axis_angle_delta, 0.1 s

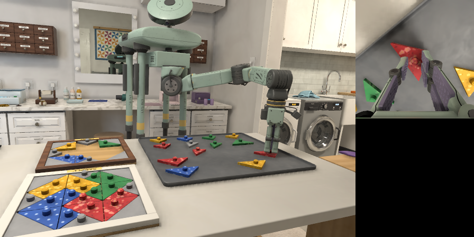R 804 120 39, 0 0 -100, 71 -71 0, 26. Base. Camera 1373 -589 293, -86 47 -19, 47 88 4

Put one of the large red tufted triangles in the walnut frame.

position: 0.0 0.0 -0.3; rotation: 0.31 -0.89 -0.34 0.1
base: 0.0 0.0 0.0
